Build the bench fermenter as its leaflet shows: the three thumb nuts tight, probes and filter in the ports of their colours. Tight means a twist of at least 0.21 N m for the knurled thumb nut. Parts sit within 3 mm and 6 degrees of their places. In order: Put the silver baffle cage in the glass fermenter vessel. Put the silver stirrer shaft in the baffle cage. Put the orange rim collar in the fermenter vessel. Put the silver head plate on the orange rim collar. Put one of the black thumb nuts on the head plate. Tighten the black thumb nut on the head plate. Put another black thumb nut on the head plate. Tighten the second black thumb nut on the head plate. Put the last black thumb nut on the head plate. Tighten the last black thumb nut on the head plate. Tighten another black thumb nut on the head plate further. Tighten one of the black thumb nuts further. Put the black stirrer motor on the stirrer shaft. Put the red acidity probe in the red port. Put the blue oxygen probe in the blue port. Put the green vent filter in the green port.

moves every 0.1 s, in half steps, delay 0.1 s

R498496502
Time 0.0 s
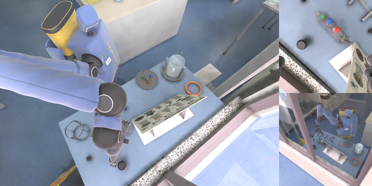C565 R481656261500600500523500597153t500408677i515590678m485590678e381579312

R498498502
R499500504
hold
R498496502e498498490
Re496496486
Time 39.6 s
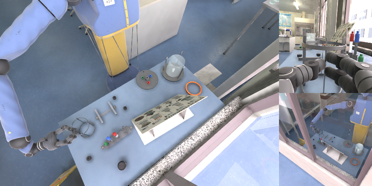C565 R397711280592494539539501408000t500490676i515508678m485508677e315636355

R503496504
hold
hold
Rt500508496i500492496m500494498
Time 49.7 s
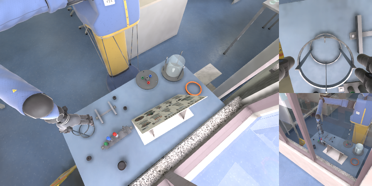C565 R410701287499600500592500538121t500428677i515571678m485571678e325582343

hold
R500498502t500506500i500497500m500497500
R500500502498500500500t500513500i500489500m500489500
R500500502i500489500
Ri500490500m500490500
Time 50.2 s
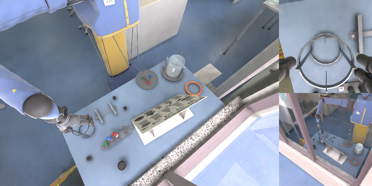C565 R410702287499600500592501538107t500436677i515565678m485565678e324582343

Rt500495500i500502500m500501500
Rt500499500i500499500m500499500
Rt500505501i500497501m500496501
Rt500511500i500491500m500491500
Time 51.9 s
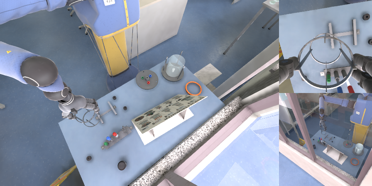C565 R431668303499600499592501538101t500437677i515561678m485561678e334564340

R583450566e554446484
R585454566e563434486
R585458566e567432490
R585460568504500499500e567446488
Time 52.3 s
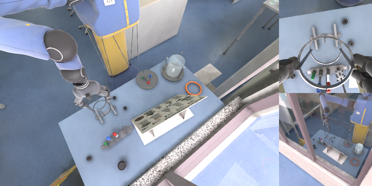C565 R448659316499600498592501538101t500437677i515561678m485561678e348550337

R585462568e569460485
R587464568e571464485
R587466570e573466487
R587468570502502500500e575466489
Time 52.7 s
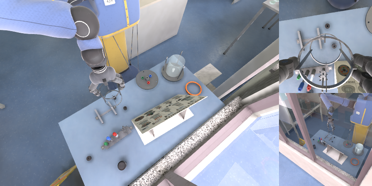C565 R464652327499600499593501538101t500437677i515561678m485561678e361542335

R587470570e582466492
R587472570e582468494
R587472570e584472495
R589474569e585474497
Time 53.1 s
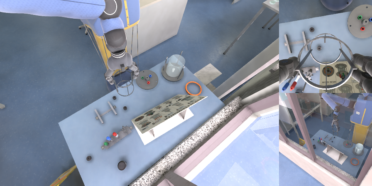C565 R483646341499600499593501537101t500437677i515561678m485561678e380533334

R590476571e587476501
R587478570e590478505
R587478570e590480507
R587480570e590484508
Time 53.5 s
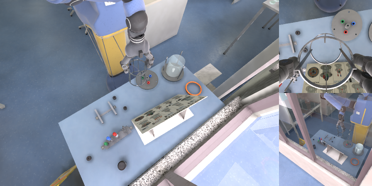C565 R504641357499600499593501537101t500437677i515561678m485561678e406525335

R587482570e591486510
R587486570e591488514
R589486569502502498500e594492518
R587490570e594496520
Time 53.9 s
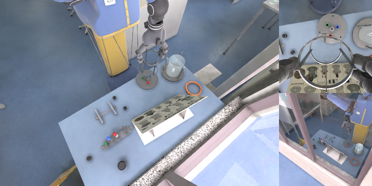C565 R521638370499600499593501537101t500437677i515561678m485561678e423521338

R587490570e595496524
R587494570e595500528
R587498570e596504530
R587502570e596508532
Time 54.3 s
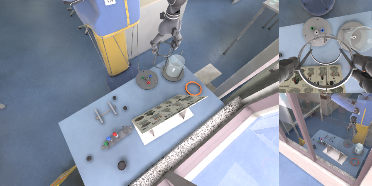C565 R540637384499600500593501536101t500437677i515561678m485561678e444519345

R587508570e596512534
R587516570e595518536
R585522566500502498500e593522536
R576538559e588532531
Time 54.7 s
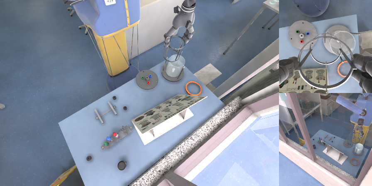C565 R559639398499600500593501536101t500437677i515561678m485561678e466521353

R563552553e579540524
R540562534e558546509
R519564517e538546494
R505554505e521538489
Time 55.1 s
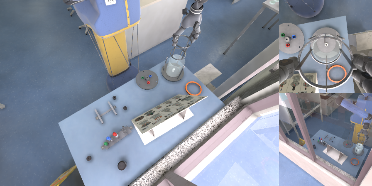C565 R573651409499600499594501535101t500437677i515561678m485561678e485530359

R498538502e510528488
R498516502e503516491
R499504504e501508496
Re500504498
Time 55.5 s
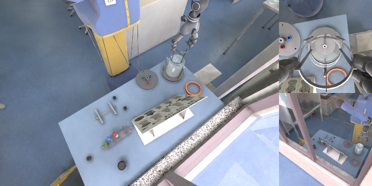C565 R574659409500600500594501535101t500437677i515561678m485561678e486534358

hold
R500496502
hold
hold
R500498502
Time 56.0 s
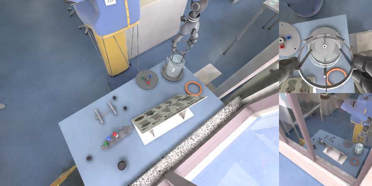C565 R573659409500600500594500535101t500437677i515561678m485561678e486534358

hold
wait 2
R502500490
R505504479500502502500
R504512483
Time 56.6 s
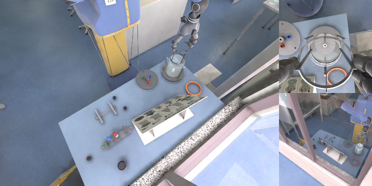C565 R574659407500600499594501535101t500437677i515561678m485561678e486534358

R503516493
R502518500
R501520504
R501534504e514522496
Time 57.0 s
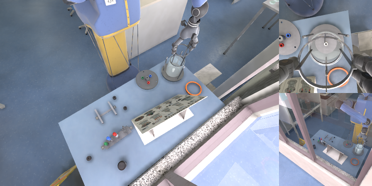C565 R574663405499600500594501534101t500437677i515561678m485561678e487537356

R501550504e517530495
R501560504e519540493
R501562504e519544491
R498560502e517542491
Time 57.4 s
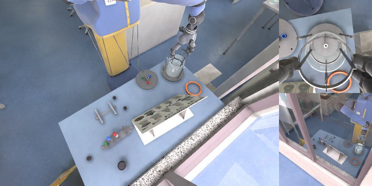C565 R574675405499600500594501534101t500437677i515561678m485561678e490542355

R501552504
R499540504
R498526502
R498512502
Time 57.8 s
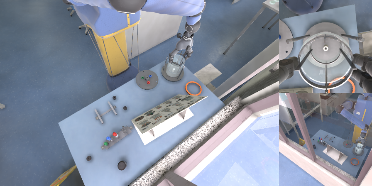C565 R574686405499600500594501534101t500437677i515561678m485561678e493551354

hold
R501496504
hold
hold
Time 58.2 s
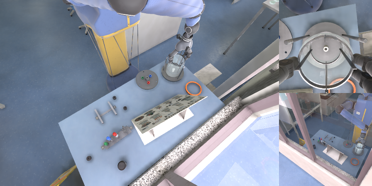C565 R574687405499600500594501534101t500437677i515561678m485561678e494552354

hold
Rt500505500i500496500m500496500
R500496502t500499500i500500501m500500501
Rt500499500i500502500m500502500
R500494502t500498500i500503500m500503500
R500482502t500496500i500504500m500504500
R501468504t500494500i500506500m500505500
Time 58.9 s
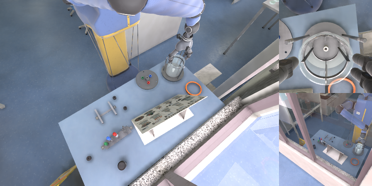C565 R574687405499600500594501534105t500436677i515562679m485563679e493551354

R501460504
R501460504m500503499e490476503
R500474502e495482505
hold
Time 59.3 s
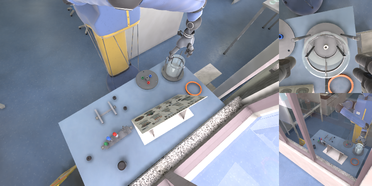C565 R574679405499600500594501534115t500430677i515568679m485567679e491547354

hold
hold
R501498504
hold
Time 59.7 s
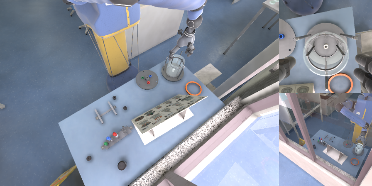C565 R574678405499600500594501534116t500430677i515568679m485569678e491546355

R501498506
hold
hold
hold
R496482499t500510499i500493499m500491500
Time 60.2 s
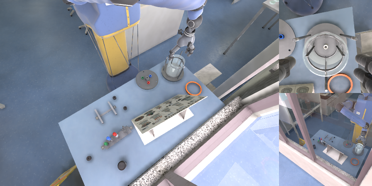C565 R574678405499600500594501534116t500430677i515568679m485569678e491546355

R491462491t500514499i500490499m500487500
R478446473500494500500t500512500i500489500m500487501
R464440451498490500500i500488500m500487500
R449444433500488500500t500503500i500488500m500488500e425458471
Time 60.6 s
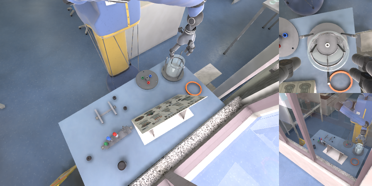C565 R571670401499600499593501537092t500443677i515558678m485556678e483539352

R444452424500486500500t500503500i500488500m500488500e416460468
R441460420500484500500t500506500i500488500m500488500e416470468
R441466420500484502500t500508500i500488500m500488500e416476468
R439472418500484502500t500511500i500488500m500488500e419480472
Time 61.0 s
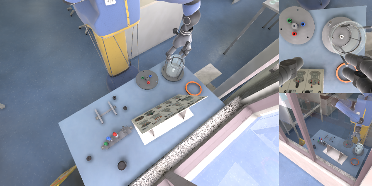C565 R560661386500600500589500546076t500446677i515545678m485543678e468533347

R441474418498484500500t500512500i500488500m500488500
R439478418498486500500t500512500i500488500m500488500
R439480416498486502500t500512500i500488500m500488500e422490478
R437482417498484502500t500512500i500490500m500495500e425490483
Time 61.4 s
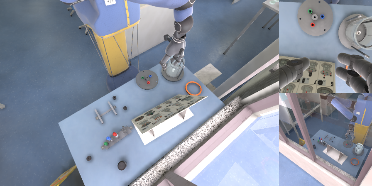C565 R545656365500600500582500557044t500461677i515529678m485527678e445528339

R439484416500484502500t500512500i500495500m500495500e425492485
R439488416500484502500t500505500i500499500m500499500e427496485
R439490416498484500500t500502499i500496499m500495499e429498487
R439492416498484500500t500503500i500498500m500499500e431500488
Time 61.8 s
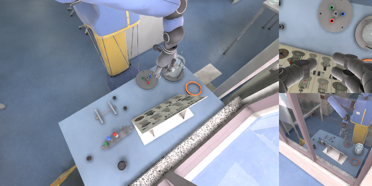C565 R533653349500600501576500565027t500473677i515522678m485522678e432527337

R436492415498484500500t500503499m500498499e436502490
R436496415498484502500t500506499i500497499m500497499e440504491
R439498416498484500500t500502500i500501500m500501500e442512489
R439500416498484500500t500501500i500498500m500499500e436538475
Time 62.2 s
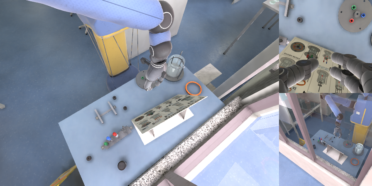C565 R519652330500600500567500574021t500476676i515520678m485519677e417526335

R436502415498484500500t500504499i500496499m500497499e440542475
R436508415498484502500t500501500i500499500m500500501e449528485
R439512416498484502500t500500501i500502501m500502501e458518492
R441516418498484500500e463518494
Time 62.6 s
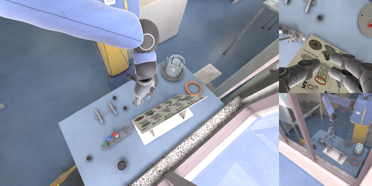C565 R505654311500600501557500582016t500479675i515517677m485518677e404532331

R441520420498484500500e459536484
R442528422498486500500i500501500e458554476
R444538424498486500500
R454546438498488500500
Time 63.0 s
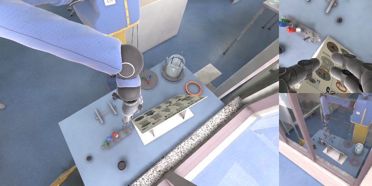C565 R492659293500600501547499588020t500478677i515520678m485520678e394539328

R467546458496492501500e485548482
R485540480496496501500e489556479
R493532493e494544485
R498516500e501522492
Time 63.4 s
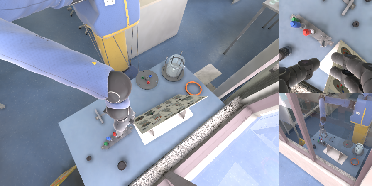C565 R484670282500600500541500591020t500478677i515520678m485520678e390550324

hold
hold
hold
R492510503500494500500
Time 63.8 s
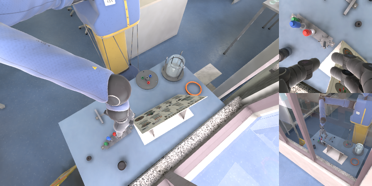C565 R484672282500600500541500591020t500478677i515520678m485520678e389551324

R486526504500488500500
R483538507500486500500
R485542506500488500500
R491544505e494542487
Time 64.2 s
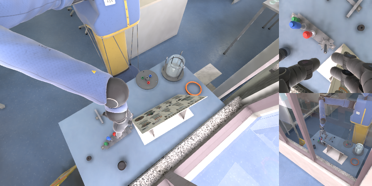C565 R481677282499600500535500594020t500478677i515520678m485520678e388553323

R499542504e494552485
R501536504e498548486
R500528502e501530492
R501514504
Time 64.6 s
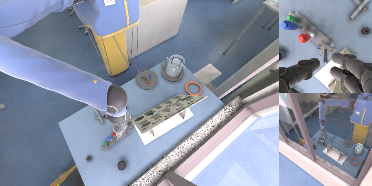C565 R480687282499600500532500595020t500478677i515520678m485520678e387562321

hold
hold
hold
R500498500t500504500i500495500m500496500
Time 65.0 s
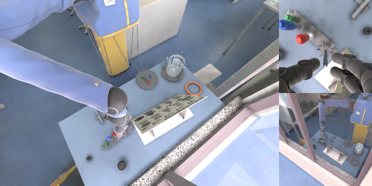C565 R480689283499600500532500595020t500478677i515520678m485520678e387563321

R500498500500498500500t500505500m500495500
Rt500505500i500495500m500495500
Rt500505500i500494500m500495500
Rt500505500i500495500m500495500
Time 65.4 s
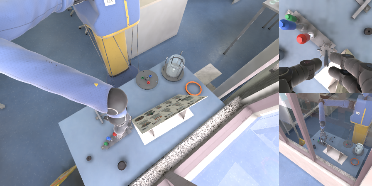C565 R480689282500600500531500595011t500482677i515516678m485516678e387563321

Rt500505500i500494500m500495500
Rt500505500i500494500m500494500
Rt500502500i500498500m500495500
Rt500503498i500497498m500499499
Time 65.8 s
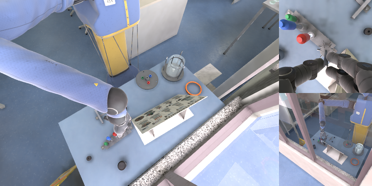C565 R480689282500600500531500595001t500487677i515511679m485510678e387563321

Rt500503498i500496498m500499499
Rt500505498i500494498m500498499
hold
hold
